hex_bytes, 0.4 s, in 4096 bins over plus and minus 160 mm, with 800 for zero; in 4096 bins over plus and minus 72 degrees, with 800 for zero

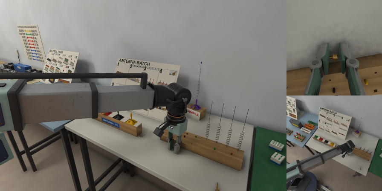R 112 460 519, 0 100 0, -70 0 71, 16. Base. Camera 476, -1 41 91, 100 2 0

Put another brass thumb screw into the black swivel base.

800800800800800800FF0800800800
